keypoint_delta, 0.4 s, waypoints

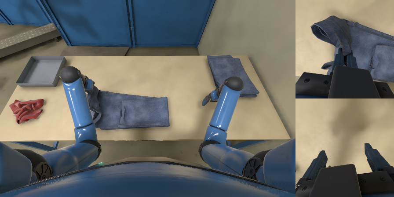R 392 729 385, 0 100 9, 100 0 0, 94. L -328 650 425, -5 96 29, 100 5 1, 10. Base. Head 0 60. Camera 1641, 0 87 50, 100 0 0

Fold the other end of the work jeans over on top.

R500500500 L515487495495497509504497509 B500500500 E499500
